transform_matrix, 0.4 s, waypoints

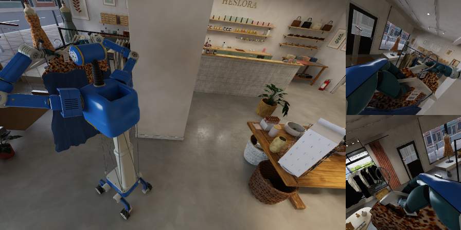R 544 -126 1725, 0 91 -43, 100 0 0, 7, tips 16 43 121, 20 65 125, 4 66 124. L 440 57 1726, 0 -91 -42, -100 0 0, 0, tips 14 -37 123, 21 -54 125, 3 -50 124. Base. Camera -893 544 2126, 38 -69 -61, -83 -55 11
right matrix: 0.004 1.000 0.000 0.544 0.425 -0.001 0.905 -0.126 0.905 -0.004 -0.425 1.725; gripper: 0.007; thumb: 0.016 0.043 0.121; index: 0.020 0.065 0.125; middle: 0.004 0.066 0.124
left matrix: 0.003 -1.000 0.002 0.440 -0.419 -0.003 -0.908 0.057 0.908 0.002 -0.419 1.726; gripper: 0.000; thumb: 0.014 -0.037 0.123; index: 0.021 -0.054 0.125; middle: 0.003 -0.050 0.124
base: 0.000 0.000 0.000

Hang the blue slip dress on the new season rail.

right matrix: -0.002 1.000 0.002 0.541 0.424 -0.001 0.906 -0.127 0.906 0.003 -0.424 1.727; gripper: 0.000; thumb: 0.021 0.066 0.109; index: 0.020 0.043 0.117; middle: 0.004 0.060 0.122
left matrix: -0.005 -1.000 0.000 0.437 -0.422 0.002 -0.907 0.056 0.907 -0.005 -0.422 1.727; thumb: 0.017 -0.064 0.110; index: 0.020 -0.033 0.114; middle: 0.004 -0.044 0.120
base: 0.041 0.000 -0.006
